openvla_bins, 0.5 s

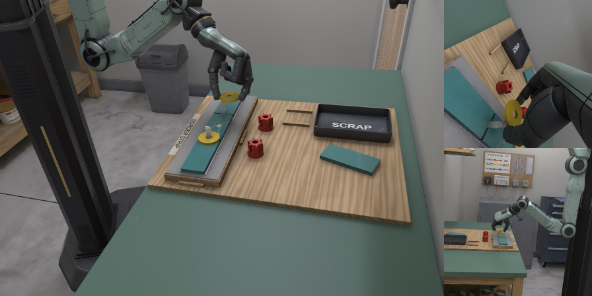R 20 -139 985, -4 99 14, 96 8 -28, 28, tips 20 23 149, 20 88 150, 8 52 80, -13 49 72. Camera 555, -7 -82 -57

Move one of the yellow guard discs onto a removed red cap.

194 152 121 128 128 128 30 128 128 128 128 128 128 128 129 126 128 129 126
